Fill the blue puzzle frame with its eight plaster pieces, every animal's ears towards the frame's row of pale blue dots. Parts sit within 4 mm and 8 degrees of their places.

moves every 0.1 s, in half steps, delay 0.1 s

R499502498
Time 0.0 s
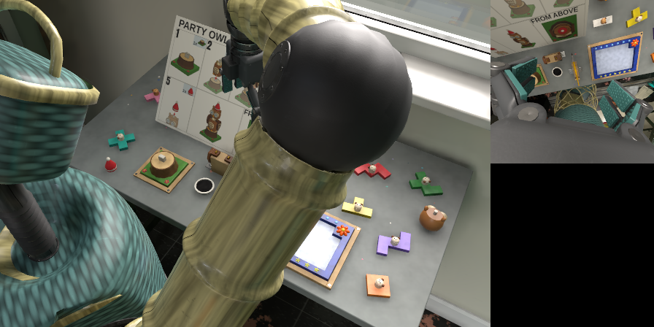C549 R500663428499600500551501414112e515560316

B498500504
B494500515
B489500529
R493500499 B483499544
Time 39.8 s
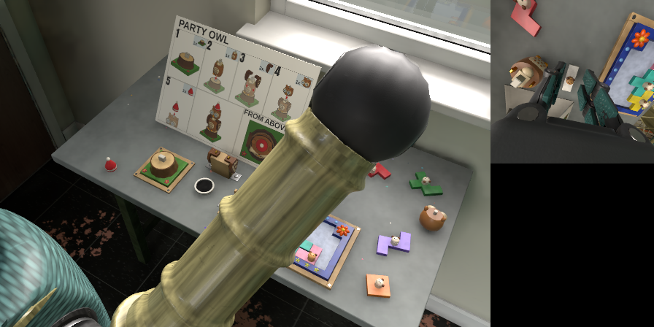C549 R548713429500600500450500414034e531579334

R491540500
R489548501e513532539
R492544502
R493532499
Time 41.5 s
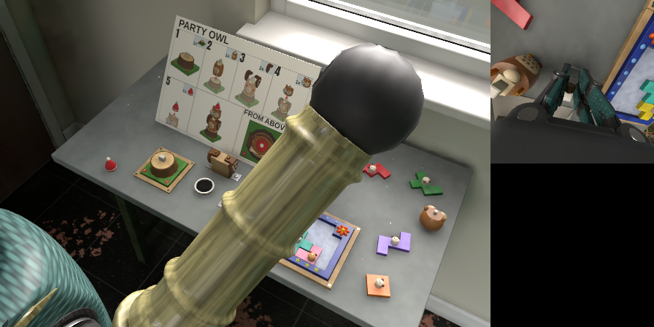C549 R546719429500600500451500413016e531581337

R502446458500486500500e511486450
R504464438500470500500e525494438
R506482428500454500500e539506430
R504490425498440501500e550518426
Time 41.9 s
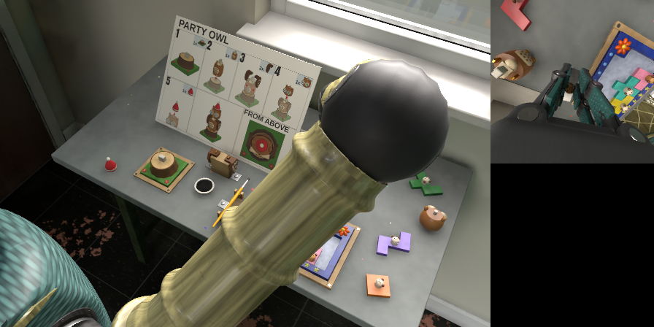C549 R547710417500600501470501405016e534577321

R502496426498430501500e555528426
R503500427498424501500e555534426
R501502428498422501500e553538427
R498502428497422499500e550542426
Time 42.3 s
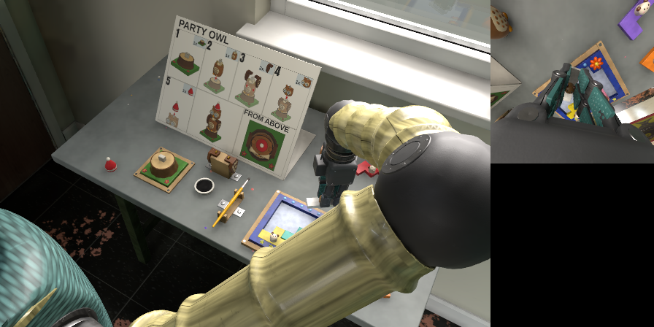C549 R548709401500600501524501403016e545582300

R497502426497422499500e548544425
R497504429498424501500e543546425
R496512431498430501500e537546436
R496520440500440500500e532544450
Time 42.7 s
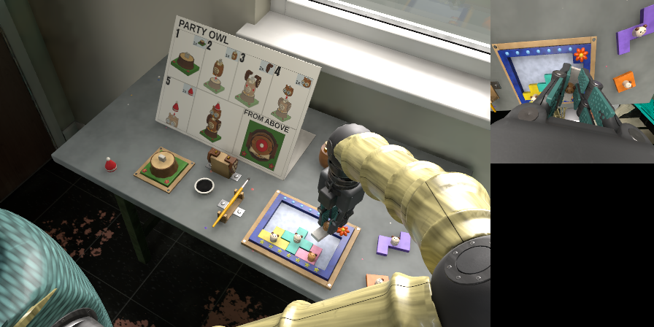C549 R547711386500600500573500431016e553591281

R495524462500456500500e526534481
R496524484497470499500e519524510
R496514497497484499500
hold
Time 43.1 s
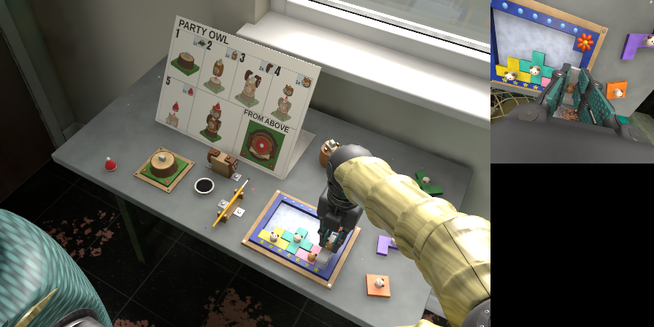C549 R547715381500600500587500451016e557596276

hold
hold
R499502498
hold
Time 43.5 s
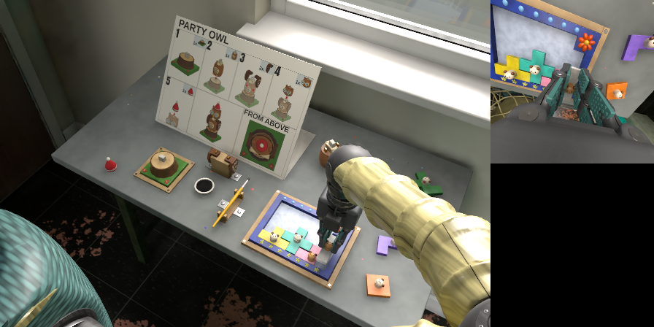C549 R547715381500600500587500451016e557596276

hold
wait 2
R498508501
R498518501
R498522501
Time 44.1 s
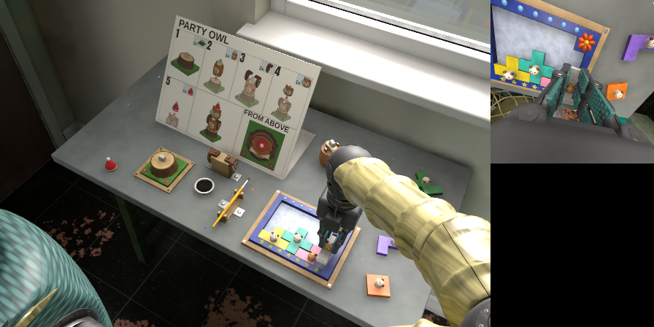C549 R547716381500600500587500451016e557596277

R499522498
R498518497
R499516498
R498512497
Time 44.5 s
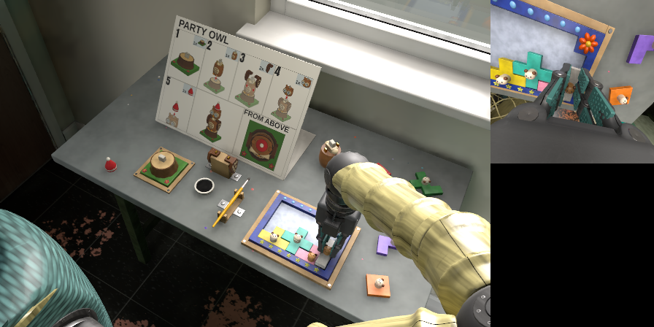C549 R547721381500600500587500451016e558597279

R499508494
R499508494e511512512
R498508497
hold
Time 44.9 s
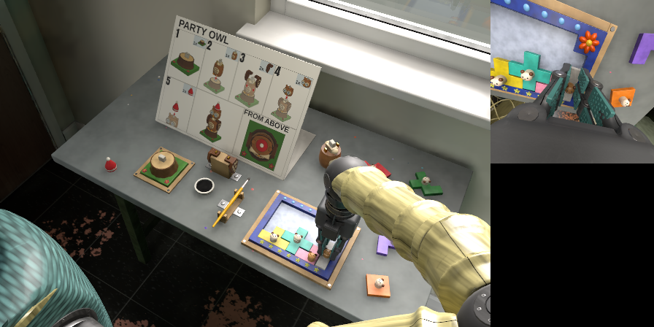C549 R547722381500600500587500451016e558598279

hold
R499502498500500500510
R499502498500500500506
hold
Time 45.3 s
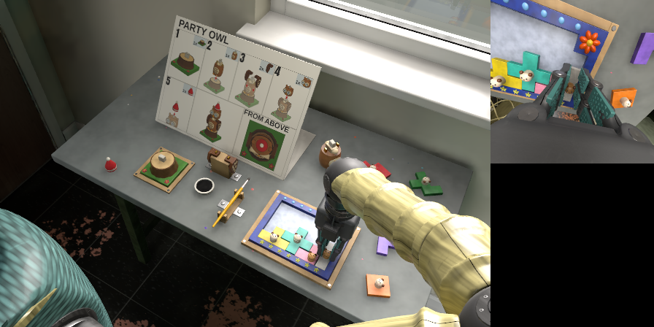C549 R547723381500600500587500451026e559598279

hold
hold
hold
R499486498
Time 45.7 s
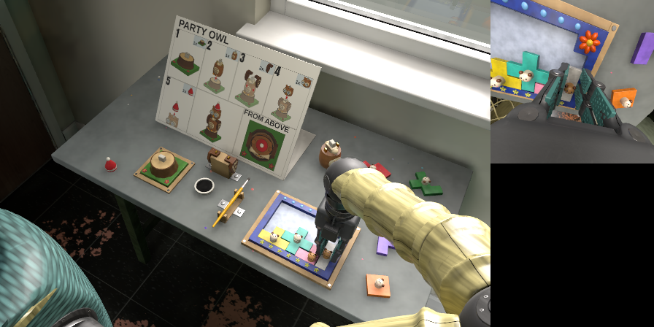C549 R547723381500600500587500451022e559598279

R498470501
R503452510
R513442523500500500511e495492512
R530452554500498500500e504500544
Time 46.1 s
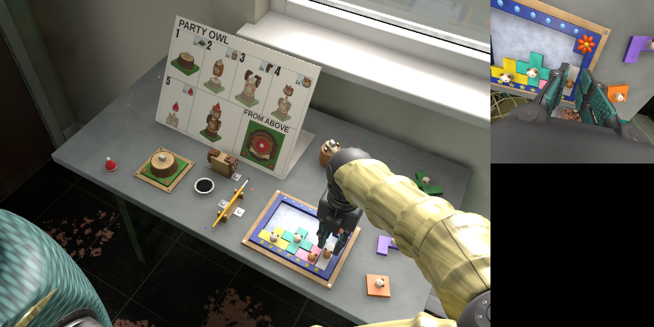C549 R548714383500600500587500451022e557595277

R548470581e508504580
R556488599500498500500e510510604
R559496605500496500500e511516613
R558500603e511522613
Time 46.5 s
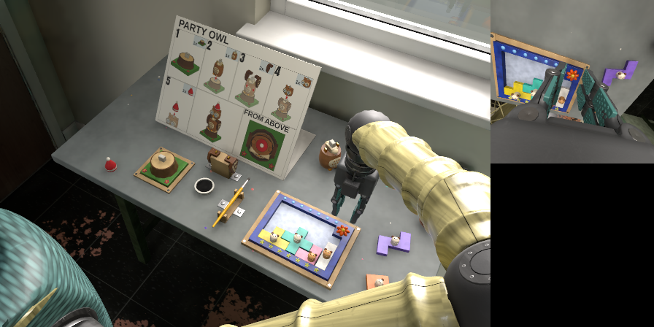C549 R560709403499600499588500453033e558596294

R559502605502498499500e508528612
R559504602e504534610
R559502602503498496500e502538611
R557502601503496496500e500542610
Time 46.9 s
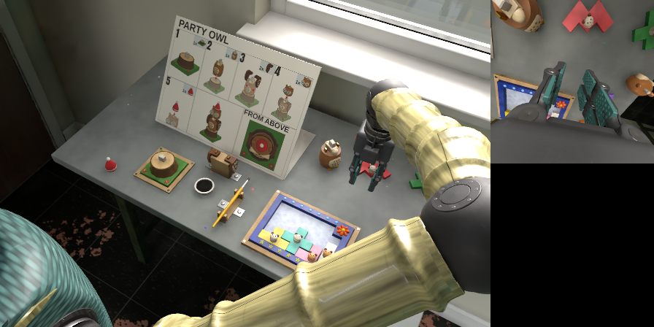C549 R573709426499600499589500454033e559602315

R554504596502496499500e498546607
R544506579502496499500e497546593
R535508563e497542577
R521514538503498498500
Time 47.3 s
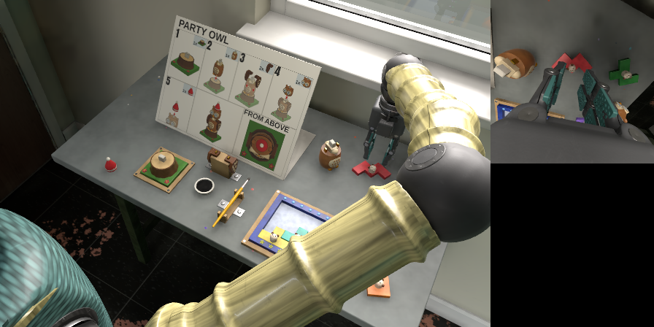C549 R583710444499600499590500457033e558609332

R509518516502498499500
R502512503
hold
hold
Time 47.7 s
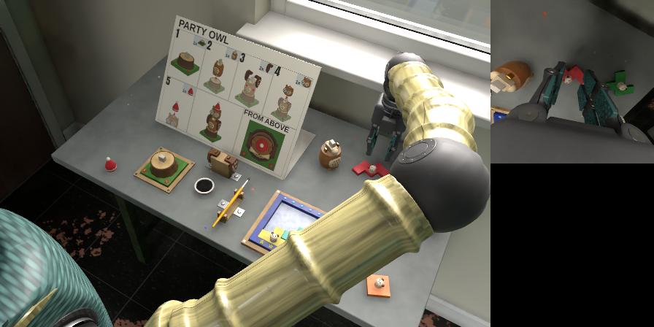C549 R584713446499600500591501458033e558611334

hold
hold
R495520496
R493538492
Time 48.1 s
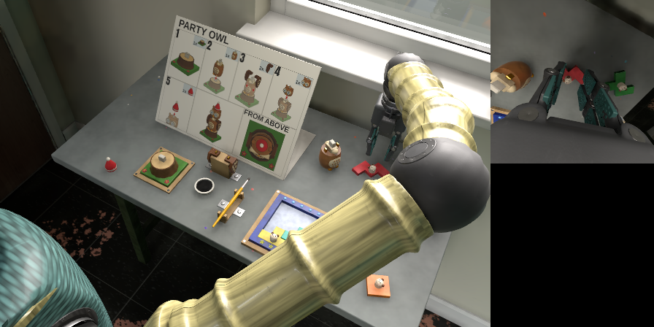C549 R584714446499600500591501458033e558611334

R493546492
R493544492
R493534495
R496522497
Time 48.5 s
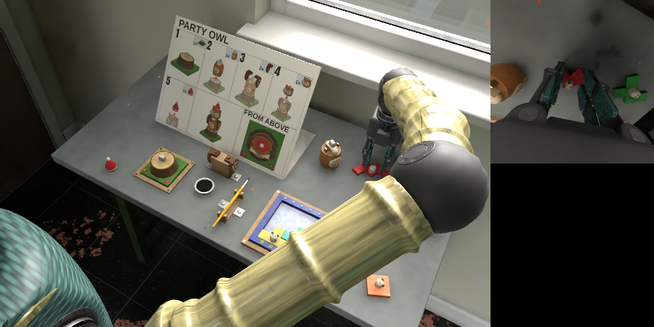C549 R583723445499600500591500458033e559614335

hold
R498504497
R496500497502500499467
Re504518511
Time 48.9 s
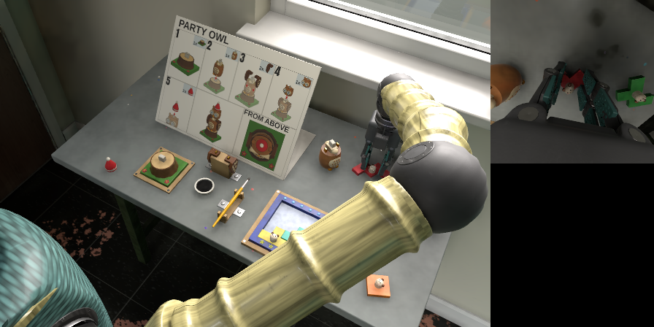C549 R583725445500600500591501458032e559614336

hold
R499500498
hold
hold
hold
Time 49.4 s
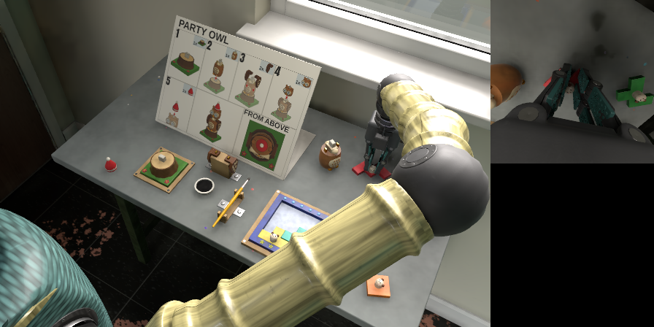C549 R583725445500600500591500458016e560615335

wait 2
R498498501
hold
R497500499
hold
R499498498
R499484498
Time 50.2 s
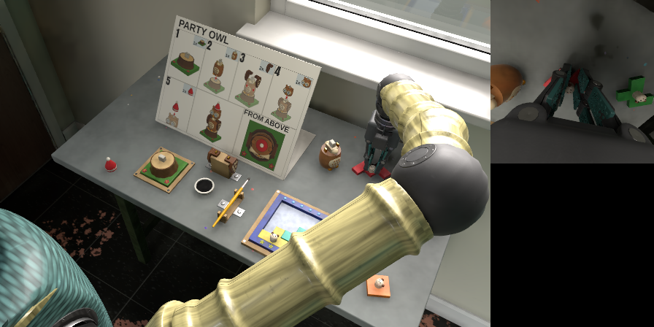C549 R583725445500600500591500458016e560615335

R496468497
R491450491
R481438483499502498500
R463444463500514500500e491468475
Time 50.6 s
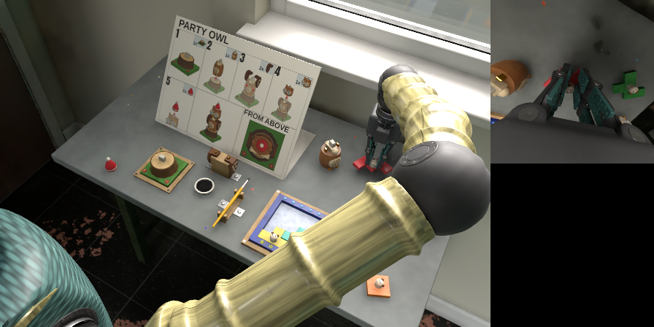C549 R581715443500600501590500457016e558609332

R445460443500528500500e492464461
R438478429498538501500e487458461
R434490427498544501500e483458466
R430498424498548501500e477456467
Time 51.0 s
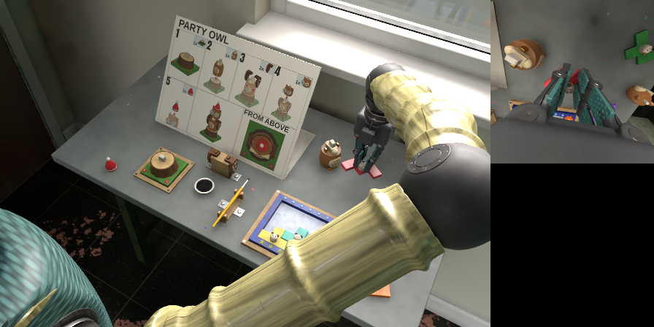C549 R568709430500600501576500435016e555598320

R432500423498548501500e474458471
R432500423500548500500e471456473
R430500424500548500500e467456475
R429500423498546501500e463456479
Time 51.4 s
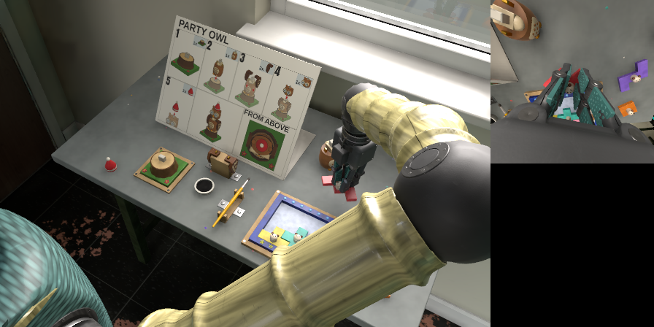C549 R554709414501600501549500413016e548586309

R430504424498548501500e460456486
R438510434498548501500
R451518445498546501500
R472522466500538500500
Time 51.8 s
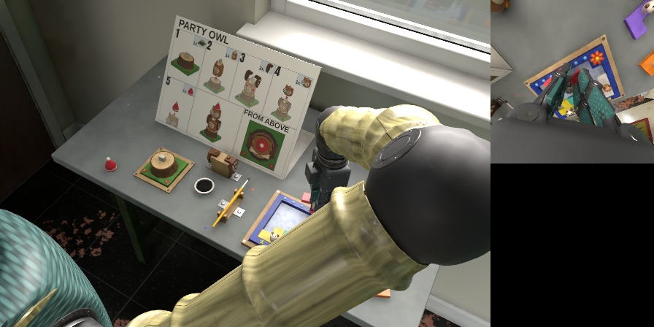C549 R541712399500600500516500401016e537575305

R488522484500528500500
R496516493
R498506497500504500500e513514516
R497500499e513514511
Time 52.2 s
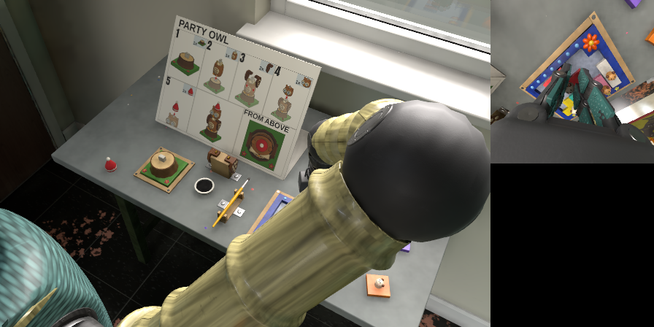C549 R540715397500600500503500400016e535574307

Re511510515
hold
R499500498
hold
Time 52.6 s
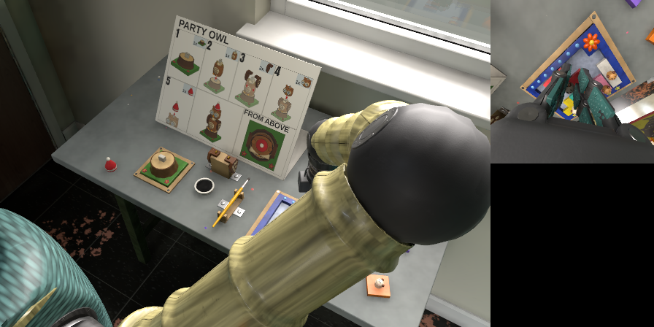C549 R539715397500600500503500400016e535574307

hold
R496510497
R496520497
R498524497
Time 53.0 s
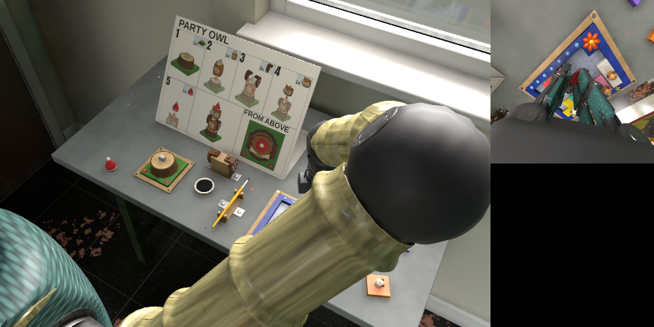C549 R539717397500600500503500400016e535574309

R498524497
R497522499
R497516499
R499508498
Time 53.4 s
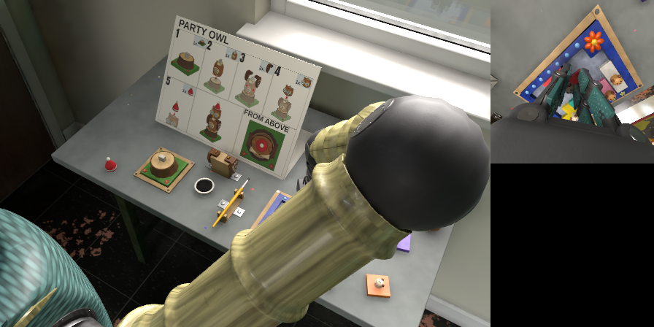C549 R539721397500600500503500400016e536575312

hold
hold
hold
R497506499500502500500
R499512498
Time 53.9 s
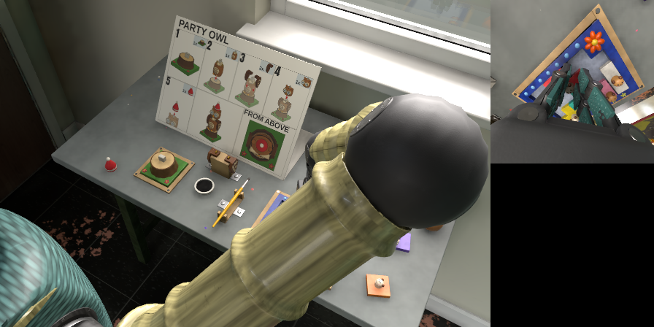C549 R539722397500600500502500400016e536575313

R499512498500502500500
hold
hold
R499504498500500500511
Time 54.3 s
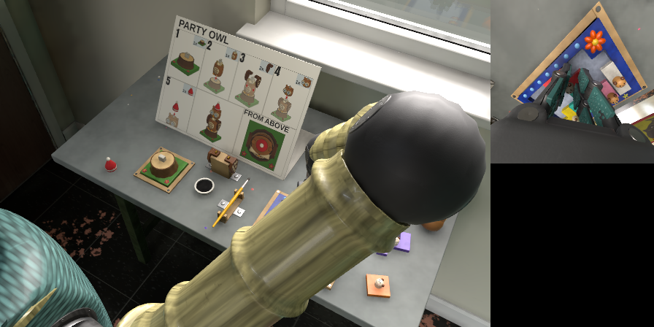C549 R539723397500600500502500400016e536576314

hold
hold
hold
hold
hold
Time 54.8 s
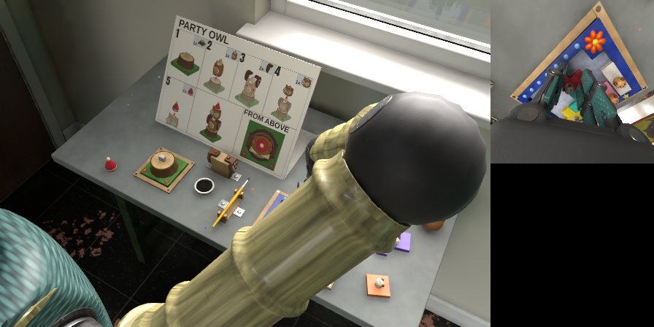C549 R539723397500600500502500400027e536576314

hold
R497486499
R498470497e505502488
R506452490e505498468
R516442480500502500507e503496457
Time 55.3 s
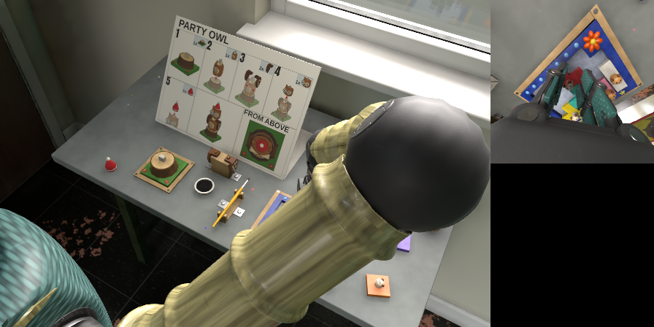C549 R540717396500600500501500400027e536575308

R531452465500514500500e501492453
R542470449500530500500e498494460
R548486439500548500500e491490471
R549494436499562498500e481484483
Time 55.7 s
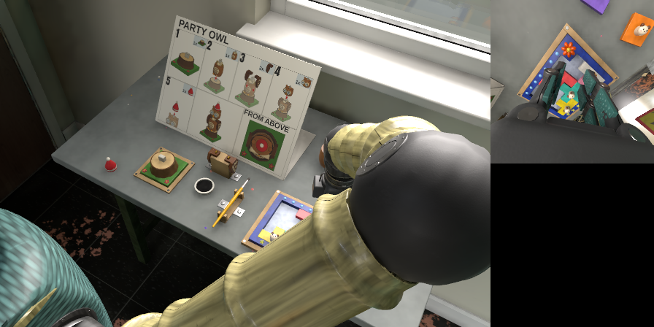C549 R549710387500600501481500402034e533571295

R548496434499568498500e476482495
R546498435499570498500e476482502
R546500435499570498500e477484508
R546502435499570498500e477486513
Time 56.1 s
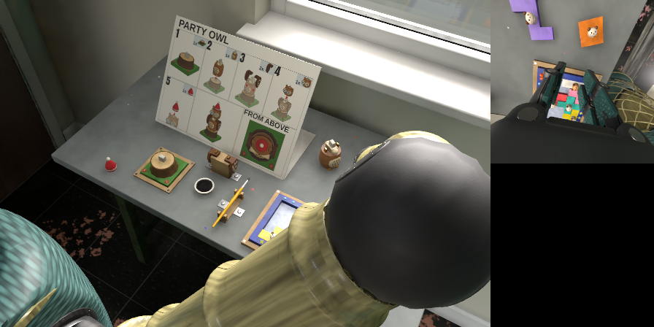C549 R559709373500600500434500425034e527566291

R543500437499568498500e479486516
R543500437499568498500e482488521
R541504443499566498500e487492526
R537508447499558498500
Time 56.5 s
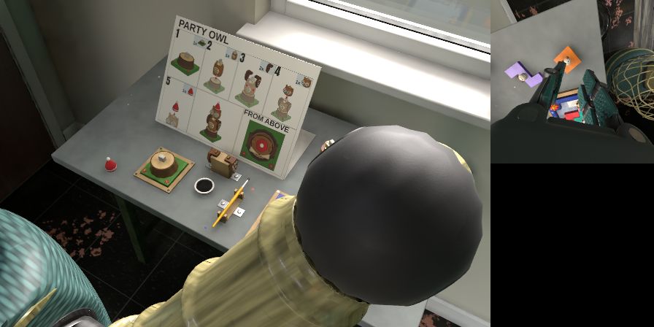C549 R569710360500600500406500467034e522563290

R523512464499544498500
R508516482500530500500
hold
R499506498499504498500
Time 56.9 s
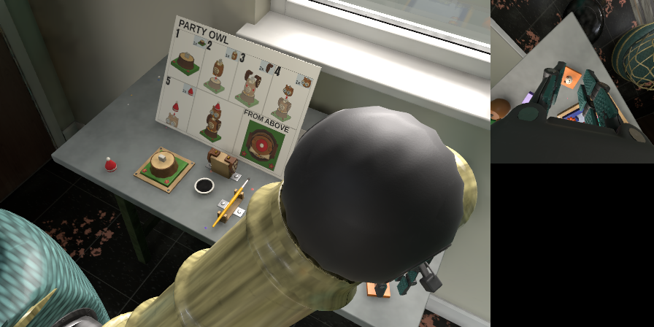C549 R572713355500600500400500490034e520562294

hold
hold
hold
hold
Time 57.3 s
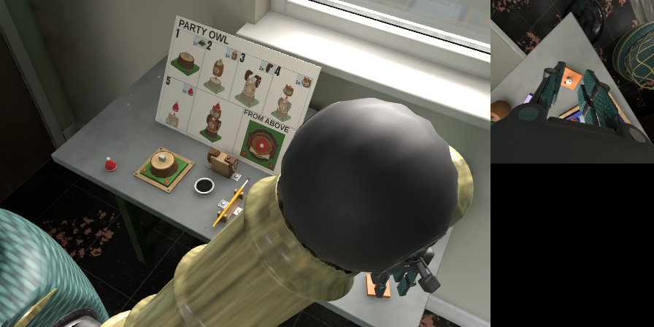C549 R572713355500600500400500491034e520562295

R497520504
R496538509
R497548511e539528545
R498544508
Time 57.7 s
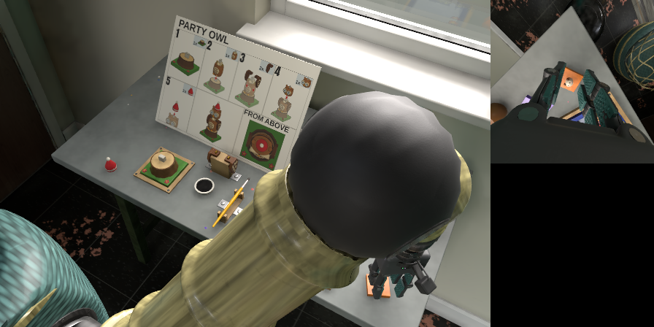C549 R572719357500600500400500491034e524564300

R496534505
R497522502
R497512499
R499504498
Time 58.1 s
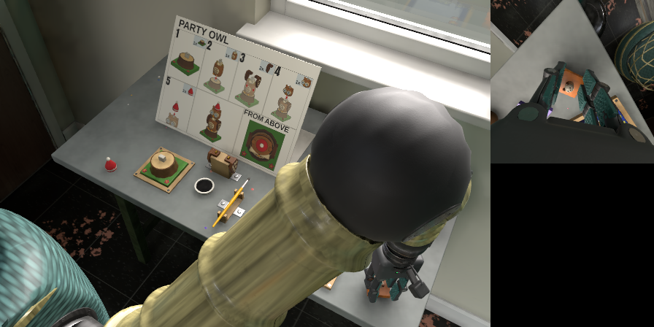C549 R572725358500600500400500491034e526567304

hold
R497500499500500500466
hold
R499500498
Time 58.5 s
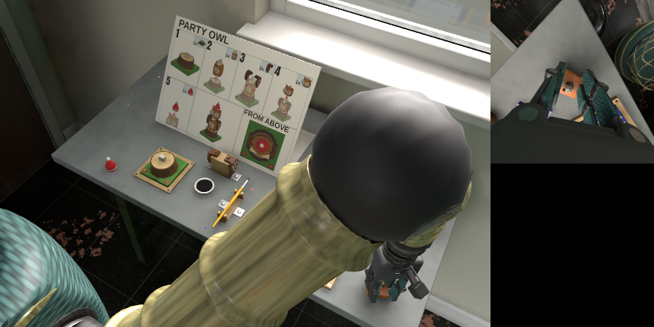C549 R571725358500600500400500491016e527567304

hold
hold
hold
R499486498
R497468499
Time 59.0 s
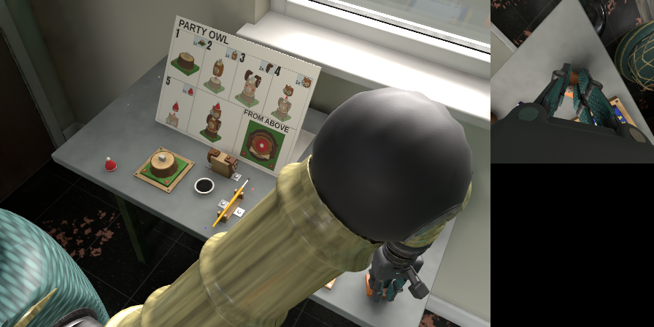C549 R572725358500600500400500491016e526566303

R491448505e482486485
R481438515500498500500
R461446538500486500500
R441462558500470500500e483492519
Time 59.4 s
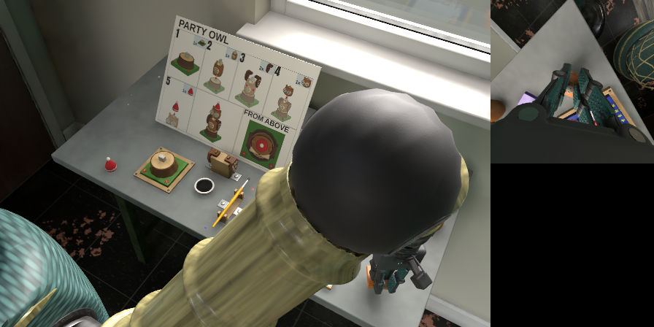C549 R569713360500600500401500489016e519561299

R432480570498460501500e498502529
R429492574501454502500e509510536
R427500575501452502500e514514542
R427502575501452502500e516516546
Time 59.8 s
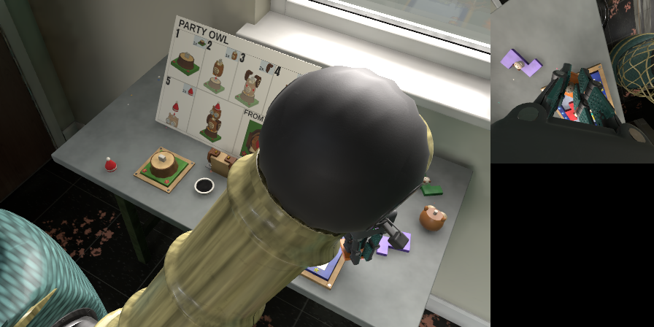C549 R555709375501600499409500459016e516560304

R427502578501450502500e517518550
R427502578501450502500e519520554
R427506578501452502500e521524557
R427512575501452502500e522528563
